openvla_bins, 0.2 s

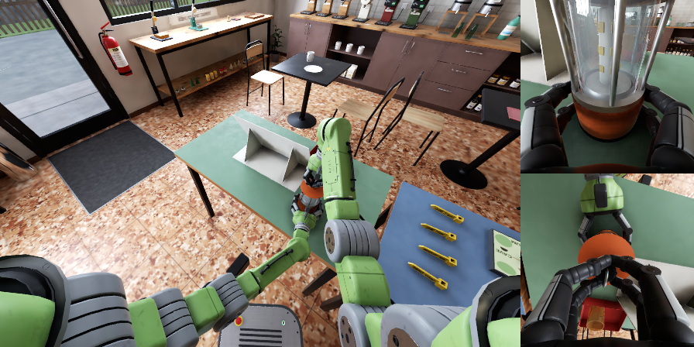R 220 37 743, 0 64 76, -91 -32 27, 0, tips 20 0 139, 18 7 143, -18 10 145, -18 -13 145. L 221 132 856, 34 -57 75, 94 27 -22, 83, tips 19 51 147, 18 -48 147, -18 -49 147, -18 51 147. Base. Camera 770, 0 -65 -76

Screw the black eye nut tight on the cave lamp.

127 128 128 128 168 175 0 128 128 128 128 129 129 128 130 129 128 127 129 128 128 128 128 128 128 137 128 128 128 128 128 128 128 128 128 128 128 128 128 128 128
